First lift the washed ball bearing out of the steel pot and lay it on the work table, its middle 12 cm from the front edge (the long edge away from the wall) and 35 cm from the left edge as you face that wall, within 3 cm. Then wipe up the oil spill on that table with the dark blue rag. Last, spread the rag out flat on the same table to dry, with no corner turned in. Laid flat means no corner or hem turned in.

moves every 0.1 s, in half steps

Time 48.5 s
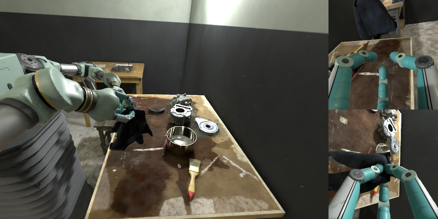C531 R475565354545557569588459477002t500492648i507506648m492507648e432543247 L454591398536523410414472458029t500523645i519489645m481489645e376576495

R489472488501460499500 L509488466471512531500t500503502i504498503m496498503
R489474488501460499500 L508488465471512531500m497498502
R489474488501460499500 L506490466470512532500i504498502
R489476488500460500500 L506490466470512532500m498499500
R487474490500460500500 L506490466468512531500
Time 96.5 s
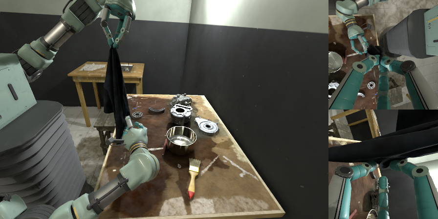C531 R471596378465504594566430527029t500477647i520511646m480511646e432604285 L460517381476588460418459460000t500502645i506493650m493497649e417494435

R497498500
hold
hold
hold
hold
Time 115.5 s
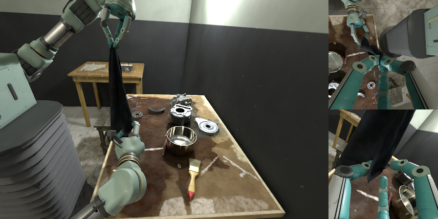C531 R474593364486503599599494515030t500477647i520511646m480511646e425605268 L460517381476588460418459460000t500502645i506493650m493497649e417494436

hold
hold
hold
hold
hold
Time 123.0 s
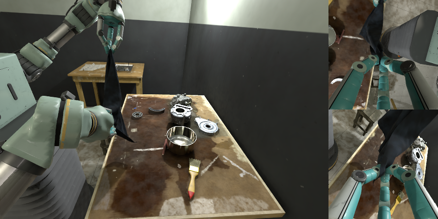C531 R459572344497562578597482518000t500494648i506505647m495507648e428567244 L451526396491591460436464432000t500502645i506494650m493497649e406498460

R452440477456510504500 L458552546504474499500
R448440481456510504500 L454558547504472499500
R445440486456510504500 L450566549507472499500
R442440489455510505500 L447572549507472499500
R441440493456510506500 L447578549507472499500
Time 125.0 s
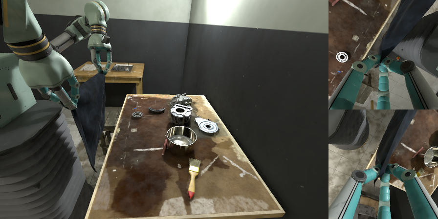C531 R440552339501594534599495511000t500494649i506503647m496506647e430520253 L434552414505594466463470412000t500501645i506494650m493497650e387514486

hold
Rm532477467
hold
hold
hold
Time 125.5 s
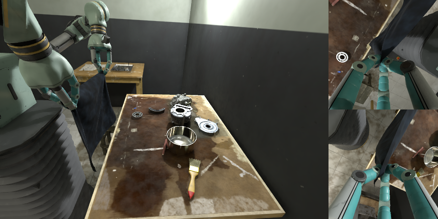C531 R440552339501594534599495511000t500494649i506503647m496506647e430520253 L434552414505594466463470412000t500501645i506494650m493497650e387514486

hold
hold
hold
hold
hold
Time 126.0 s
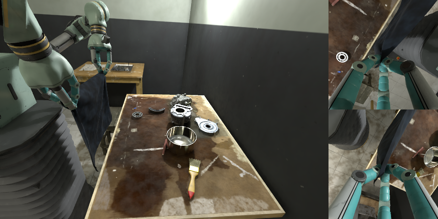C531 R440552339501594534599495511000t500494649i506503647m496506647e430520253 L434552414505594466463470412000t500501645i506494650m493497650e387514486

hold
hold
hold
hold
hold
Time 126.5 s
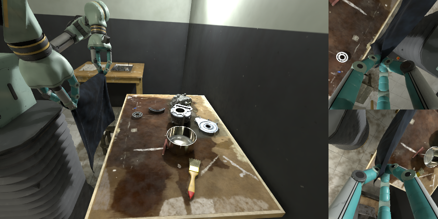C531 R440552339501594534599495511000t500494649i506503647m497506647e430520253 L434552414505594466463470412000t500501645i506494650m493497650e387514486

hold
hold
hold
hold
hold
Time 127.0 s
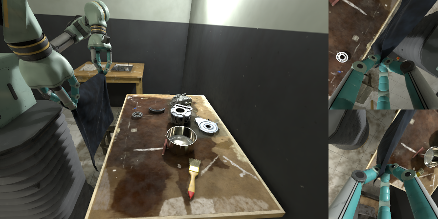C531 R440552339501594534599495511000t500494649i506503647m497506647e430520253 L434552414505594466463470412000t500501645i506494650m493497650e387514486

hold
hold
hold
hold
hold
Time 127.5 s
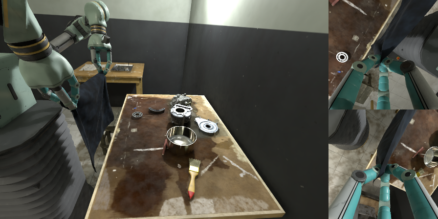C531 R440552339501594534599495511000t500494649i506503647m497506647e430520253 L434552414505594466463470412000t500501645i506494650m493497650e387514486

hold
hold
hold
hold
hold
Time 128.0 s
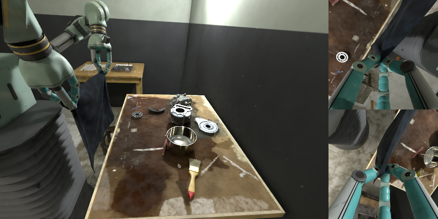C531 R440552339501594534599495511000t500494649i506503647m497506647e430520253 L434552414505594466463470412000t500501645i506494650m493497650e387514486

hold
hold
hold
hold
hold
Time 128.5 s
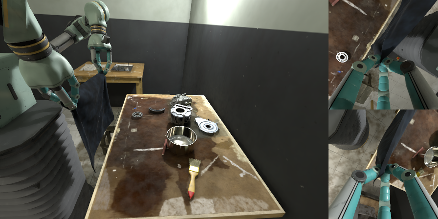C531 R440552339501594534599495511000t500494649i506503647m497507647e430520253 L434552414505594466463470412000t500501645i506494650m493497650e387514486

hold
hold
hold
hold
hold
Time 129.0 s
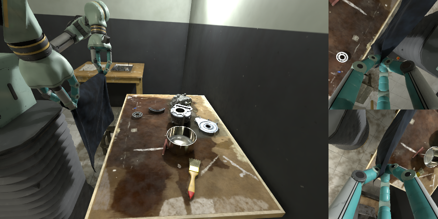C531 R440552339501594534599495511000t500494649i506503647m497507647e430520253 L434552414505594466463470412000t500501645i506494650m493497650e387514486

hold
hold
hold
hold
hold
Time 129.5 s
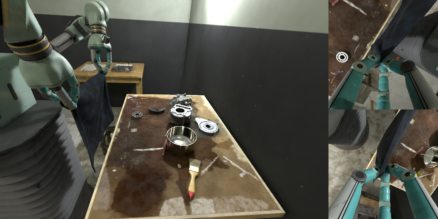C531 R440552339501594534599495511000t500494649i506503647m497507647e430520253 L434552414505594466463470412000t500501645i506494650m493497650e387514486

hold
hold
hold
hold
hold
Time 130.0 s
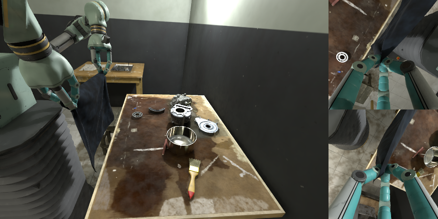C531 R440552339501594534599495511000t500494649i506503647m497507647e430520253 L434552414505594466463470412000t500501645i506494650m493497650e387514486

hold
hold
hold
hold
hold
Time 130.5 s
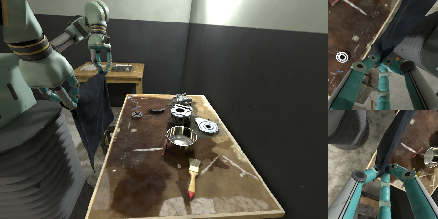C531 R440552339501594534599495511000t500494649i506503647m497507647e430520253 L434552414505594466463470412000t500501645i506494650m493497650e387514486

hold
hold
hold
hold
hold
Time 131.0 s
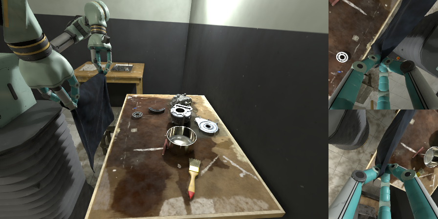C531 R440552339501594534599495511000t500494649i506503647m497507647e430520253 L434552414505594466463470412000t500501645i506494650m493497650e387514486

hold
hold
hold
hold
hold
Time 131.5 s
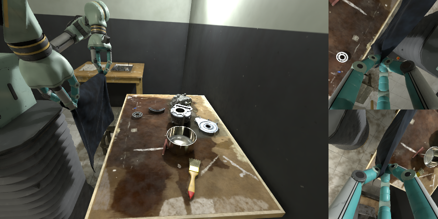C531 R440552339501594534599495511000t500494649i506503647m497507647e430520253 L434552414505594466463470412000t500501645i506494650m493497650e387514486

hold
hold
hold
hold
hold
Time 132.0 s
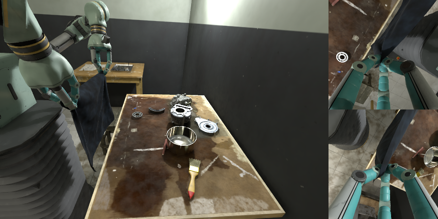C531 R440552339501594534599495511000t500494649i506503647m497507647e430520253 L434552414505594466463470412000t500501645i506494650m493497650e387514486

hold
hold
hold
hold
hold
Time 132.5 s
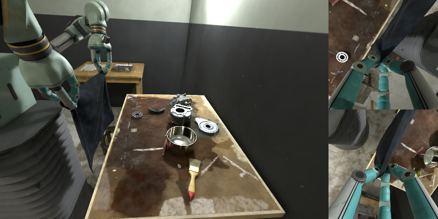C531 R440552339501594534599495511000t500494649i506503647m497507647e430520253 L434552414505594466463470412000t500501645i506494650m493497650e387514486

hold
hold
hold
R489512497499498501500 L489512500501502499500
R479530495499496501500 L479530501503508500500
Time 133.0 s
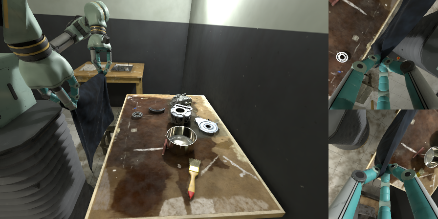C531 R439553339500594534599496512000t500494649i506503647m497507647e430520253 L434553414505594466463471412000t500501645i506494650m493497650e387515486

R465558492496492501500 L465558504504514499500e490524515
R458578491496490501500 L457576505506520500500e490530518
R459592489494490503500 L459590504506518500500e491536520
R466598491497492503500 L467594504504514501500
R477604494 L480598502501508501500
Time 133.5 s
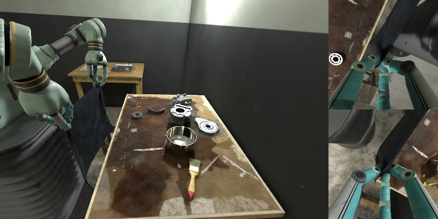C531 R432571337497595531598497518000t500494649i506503647m497507647e431529251 L426571415501595469453473416000t500501645i506494650m493497650e385521490

R487606496e514584492 L490596501
R496604499e514586497 L500594503
R504596499e510582496 L508588503
R518584499e506570497 L523576503
R533570499e506566503 L535564502
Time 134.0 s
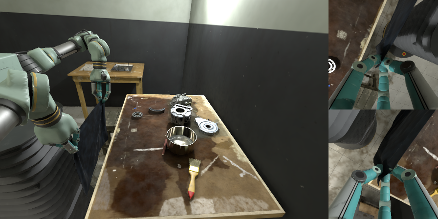C531 R433592337496595531598498519000t500494649i506503647m497507647e434546249 L428590416500595469452473417000t500501645i506494650m493497650e387530492

R551554501 L552550502
R565542504500500500500 L565540504
R576530504 L578530506
R582522504 L582520507
R572514505 L572512505
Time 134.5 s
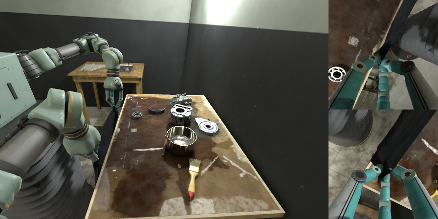C531 R448601338496595531598498519000t500494649i506503647m497507647e435555251 L443598417500595469452473417000t500501645i506494650m493497650e396533488

R555510502 L555508502
R531504501 L531504501
hold
hold
R497496500
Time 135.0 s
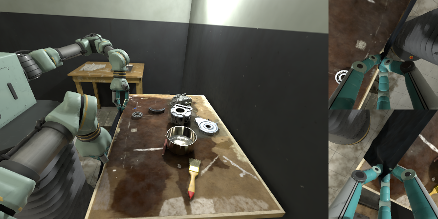C531 R454602338496595531598498519000t500494649i506503647m497507647e436556253 L449599417500595469452473417000t500501645i506494650m493497650e400534486

hold
hold
hold
hold
hold
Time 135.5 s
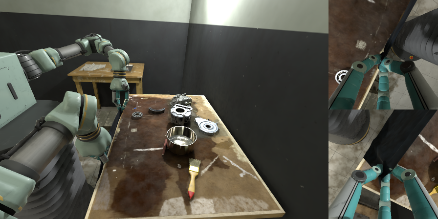C531 R454602338496595531598498519000t500494649i506503647m497507647e436556253 L449599417500595469452473417000t500501645i506494650m493497650e400534486

hold
hold
hold
hold
hold
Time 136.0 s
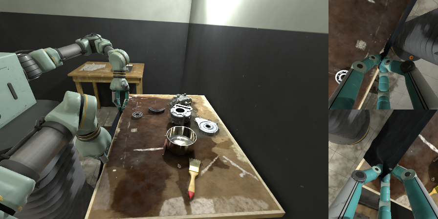C531 R454602338496595531598498519000t500494649i506503647m497507647e436556253 L449599417500595469452473417000t500501645i506494650m493497650e400534486

hold
hold
hold
hold
hold
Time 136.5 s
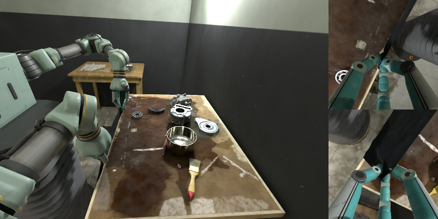C531 R454602338496595531598498519000t500494649i506503647m497507647e436556253 L449599417500595469452473417000t500501645i506494650m493497650e400534486

R511504500 L511504500500498500500
R524512502500502500500 L527512502500496500500
R547524502500504500500 L551524504500492500500
R562532504 L566534505500490500500
R573538504500506500500e515538530 L578540506499488501500e547516468
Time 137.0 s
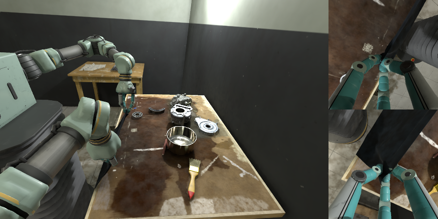C531 R462606339496595531598498517000t500494649i506503647m497507647e437559255 L458604418501595469456473415000t500501645i506494650m493497650e404535483

R575540505500506500500 L581542506497486500500
R573540504500506500500 L581542506497486500500
R573538504 L578542506499488499500
R571538504500504500500 L575542505500490500500
R568542504500504497500 L572544505500492500500
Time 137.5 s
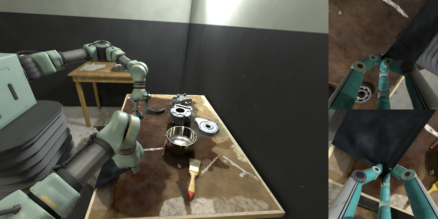C531 R478615340496595531599499514000t500494649i506503647m498507646e441566263 L475614419503595468464471411000t500501645i506494650m493497650e414540476

R562542504500504497500 L568544504
R559542504m531477468 L565546504
R557542504 L561546502500498497500
R554542504 L557548504
R549540502 L554544504
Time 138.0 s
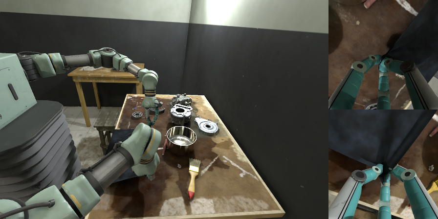C531 R492625341497595531599499513000t500494649i506502647m498507646e443571271 L490625420504594467465471411000t500501645i506494650m493497650e423548467

R545536504 L548540504
R541532502 L544534502
R535528502 L538530502
R528522500 L530524502
R520514500 L520516500
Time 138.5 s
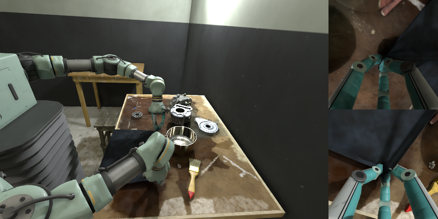C531 R500632341498595531599498513000t500494649i506502647m498507646e445575279 L499632421504594467465471411000t500501645i506494650m493497650e430555457

R510506499
L501500499
R499498499
L497498500
hold
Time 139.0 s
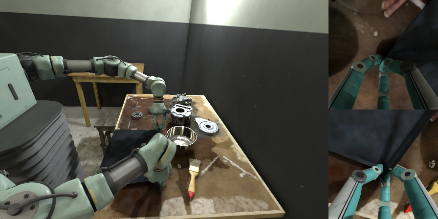C531 R501633342498595531599498512000t500494649i506502647m498507646e445575281 L500633421504594467465471411000t500501645i506494650m493497650e431557456

hold
hold
Rt500532477i466482469m531478469 Li463524465m539521463
R499496499t500523484i475487479m522483479 Lt500485489i473518475m530516474
Rt500503494i494498494m503495494 L497496500t500504498i493506490m509503490
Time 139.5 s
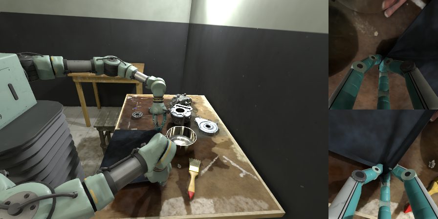C531 R501633341498595531599498512000t500493648i507502647m498507646e445575281 L500633421504594468465471411000t500501644i507494650m493497649e431557456

Rt500487498i509506499m488503499 Lt500516501i509497496m492494496
Rt500486498i511508500m485505501 Lt500520503i511496497m489492497
Rt500487499i513510501m483505502 Lt500521505i512495499
Rt500494500i507505501m491502502 Lt500509502i507497501m494496501
Rt500499501i502502501m497500501 Lt500501500i502499501
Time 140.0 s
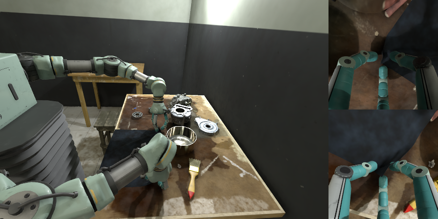C531 R501633341498595531599498512027t500478646i518511646m482510646e445575281 L500633421504594468465471411026t500523647i518490646m483490646e431557456

Rt500501500i498499500m502499499
Rt500510496i487492494m514492493
Rt500519491i477486486m524487486 Lt500499500
R499498499t500516492i480488488m520489488 L499498499
R500498497t500507497i491495495m509495495 L500498500
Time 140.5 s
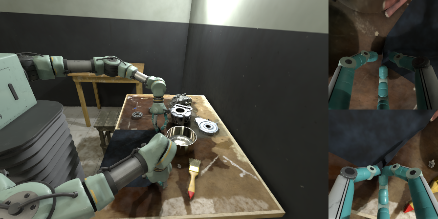C531 R501633341498595531599498512000t500489642i505503640m495503640e445575281 L500633421504594468465471411024t500520646i518490647m483490646e431557456

R501498499t500502500i498499500m502498500
R501498499t500499501i501501502m499500502
R501496499t500498502i503502503m497501503 L497498500
R503496497t500498502i503502503m497502503 L499498501
R511496495500502500500t500498502i503502502m497502502 L504498504500496500500
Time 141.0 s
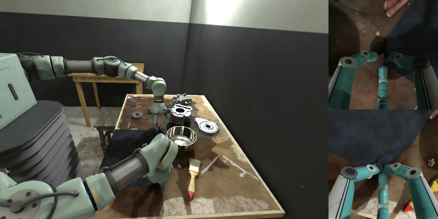C531 R502633341498595531599498512005t500487645i509505644m492504644e445575282 L501633422504594468465471411024t500520646i518490647m483490646e431557455

R521498490500506500500i503502502m497502502 L510496507500492500500
R530496488501508499500t500499501 L514496512499488499500
R536496485501508499500t500494501i507504502m492505502 L515496513499488499500
R537496484503508497500t500494501i507504502 L517496514500486497500
R536494485501508499500 L517492514500486497500
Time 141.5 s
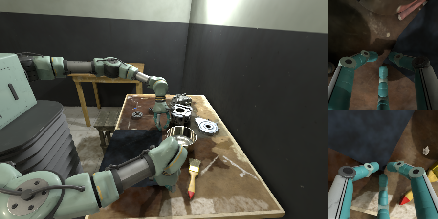C531 R510633339500595532600498507020t500481646i516509646m484509646e447574286 L504633424508594468473471408024t500520646i518490647m483490646e432558454

R533486482501508499500 L515484516500488497500
R527472482501508499500 L511470517499490499500
R519452476 L505452520499494499500
R508436473500504497500t500495500i504502500m496502500 L498434521500494497500t500505500i504498500m496498500
R492426469502506493500t500487500i511507500m489506500 L485428522500492494500t500513500i511493500m489494500
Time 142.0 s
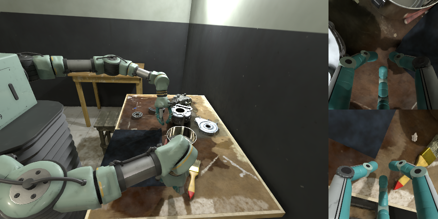C531 R515625334502595533600497503027t500478646i519511647m481511646e448570289 L507625429511594468478470407028t500522647i519490647m481489646e431555455

R479426467504512490500m489506500 L473428524499488490500i511493500
R461432465509518486500i508505500 L457436525499482484500
R448438464512524483500 L447442526499476479500
R436442465513528479500 L439446523498470475500
R428444463515532478500 L433448523495466472500
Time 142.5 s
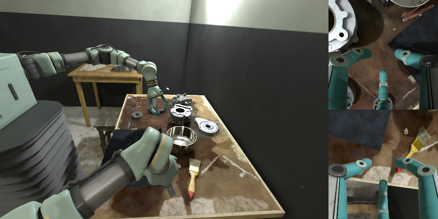C531 R507612327520591537598485486049t500467646i528517647m472516646e441567265 L498612434529591470490472405050t500533647i529483647m472484646e417545473

R426444463516532476500 L430446523495466472500e405472580
R426442463517534478500 L429448524495466472500
R426444463517532478500 L429448521495466472500
R427444465516532476500 L429450521495466472500
R427446465516532476500 L432448521495464472500
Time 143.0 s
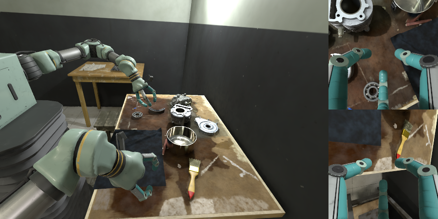C531 R492600319545581539587471460049t500467646i528517647m471516646e427566242 L484601440555581478508469405050t500533647i529483647m472484646e396541490

R428444466516532476500 L435450522495466472500
R438452471514528480500 L443456519496470476500
R451464478510522485500 L456466515498478480500
R472478485506514492500 L474478508499486487500
hold
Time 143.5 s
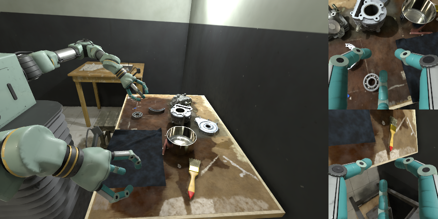C531 R482591314561571536574465443049t500467646i528517647m471516646e416564232 L475594444570570488519465409050t500533647i529483647m472484646e381543497

R497496497
hold
hold
L499508487501500507500t500497500i497502500m502501500
L502522476503502517500t500488500i490506500m510505500
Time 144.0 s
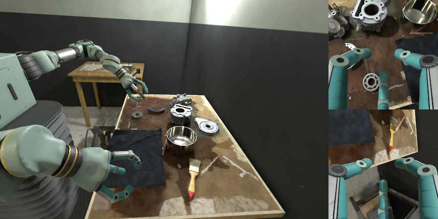C531 R482591314561571535574465443049t500467646i528517647m471516646e416564231 L475595443569572488520465409047t500532646i528484647m472484646e381543496

L509544455505502528500i490506500
L514558442506504538500t500497499i496502499m504502499
L517568431508504543500t500489495i484509493m515509493e614476437
L515570430508504545500t500498499i497502499m502502499e616478427
L515572430509504544500t500487496i485508493m514508494
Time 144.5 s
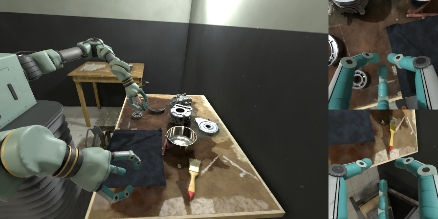C531 R482591314561571535574465443049t500467646i528517647m471516646e416564231 L478609430545589490526476406017t500518644i514492644m486492643e401539486

L515570430508504545500t500483492i480512487m520511488
L517572431508506545500t500501501i500500501m500500501
L517570434508504543500t500509505i511494507m490494506
L512568444505504534500
L508564456504502524500i508495504
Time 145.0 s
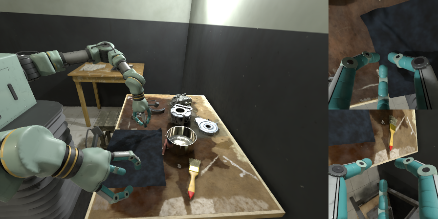C531 R482591314561571536574465443049t500467646i528517647m471516646e416564231 L481625416516599495528490405021t500519646i516491646m484491646e422541467

L503560477503502514500
L500554492t500501500
L497544500
L496534501
L499518504
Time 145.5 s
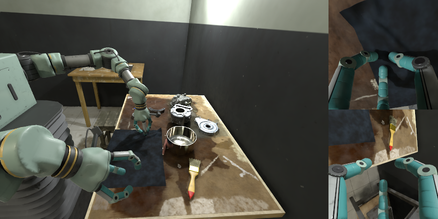C531 R482591314561571536574465443049t500467646i528517647m471516646e416564231 L481635414511599496528493404024t500520646i518490647m484490645e427548462

L497508508
L497504514m498499502
L494504520
L493502524m497497503
L491500525m496495503
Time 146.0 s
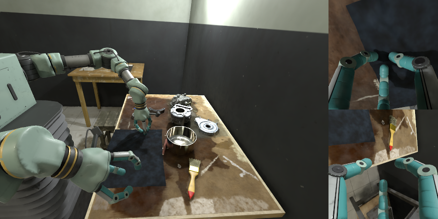C531 R482591314561571536574465443049t500467646i528517647m471516646e416564231 L480635417511599495528492404022t500521646i517490647m485494645e426549463

L493490521m495494504
L495472515m495493504
L497436508m495493503
L497402503m498498500
L497394500m501501499
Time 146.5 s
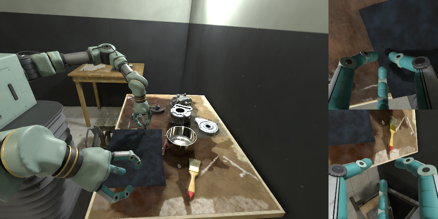C531 R482591314561571536574465443049t500467646i528517647m471516646e416564231 L480625420512599496528492404027t500521646i517490647m480487648e423543466

L497412500m502503498
L497448500m502502499
hold
hold
hold
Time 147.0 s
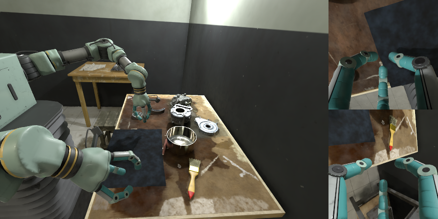C531 R482591314561571536574465443049t500467646i528517647m471516646e416564231 L480616419511599496528493404025t500521646i517490647m482489647e422537467

hold
L491486506499500493500t500504500i504498500m496498500
L483472511496500484500t500512500i511493500m489494500
L471454522493500473500t500512500
L461442529492500463500i508495500
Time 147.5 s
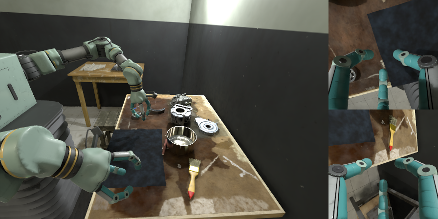C531 R482591314561571536574465443049t500467646i528517647m471516646e416564231 L477611422521598493527488405046t500531647i526485647m473485647e417536472

L456432532491500459500
L454430530491500456500
L454428530491500456500
L454430530491500456500e401504562
L456430532491500456500e397516561
